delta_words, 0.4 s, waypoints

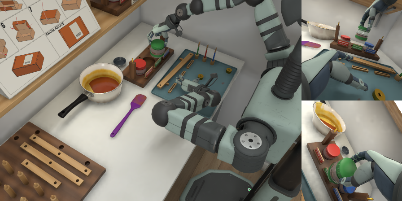R 62 813 1062, 0 100 1, -98 -1 20, 56, tips 13 6 105, 20 75 105, 5 75 105, -9 37 47. L 210 920 943, 10 40 91, 99 1 -12, 79, tips 12 7 104, 19 -82 106, 6 -86 105, -8 -34 55. Base. Camera 971, 3 76 65, 100 -3 0

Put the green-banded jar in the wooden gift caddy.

R left 38 down 56 away 22 tipaway 0 close 15t502531494i498483499m500486498r500500500 L left 1 down 1 away 1 tipaway 0 open 1t500500500i500496498m500500500r500500499 B500500500
